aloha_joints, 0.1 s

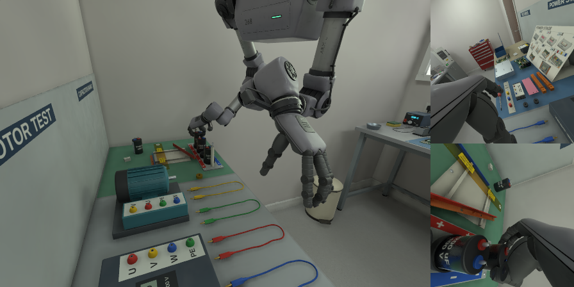R joints -42 1 93 -58 -60 70, 86 -407 92, -40 -40 -82, 70 -71 0, 44, tips 15 17 124, 23 76 125, 5 76 126, -12 43 56, -28 40 51. L joints -12 -7 117 -42 -88 81, 356 349 275, 20 -1 -98, -9 -100 -1, 96, tips 15 12 123, 26 -105 124, 5 -106 125, -16 -106 122, -40 -102 103. Torso joints 752. Base. Camera 671 532 499, -56 -74 -39, -80 60 2
[-0.203, -0.114, 2.047, -0.738, -1.542, 1.415, 1.00, 0.015, 0.012, 0.123, 0.026, -0.105, 0.124, 0.005, -0.106, 0.125, -0.016, -0.106, 0.122, -0.040, -0.102, 0.103, -0.742, 0.025, 1.618, -1.015, -1.050, 1.225, 0.46, 0.015, 0.017, 0.124, 0.023, 0.076, 0.125, 0.005, 0.076, 0.126, -0.012, 0.043, 0.056, -0.028, 0.040, 0.051, 0.752, 0.000, 0.000, 0.000]

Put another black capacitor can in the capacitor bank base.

[-0.203, -0.114, 2.047, -0.738, -1.541, 1.415, 1.00, 0.015, 0.012, 0.123, 0.026, -0.105, 0.124, 0.005, -0.106, 0.125, -0.016, -0.106, 0.122, -0.040, -0.102, 0.103, -0.739, 0.025, 1.612, -1.017, -1.048, 1.228, 0.30, 0.017, 0.045, 0.117, 0.022, 0.061, 0.122, 0.005, 0.061, 0.121, -0.012, 0.043, 0.056, -0.027, 0.040, 0.051, 0.752, 0.000, 0.000, 0.000]
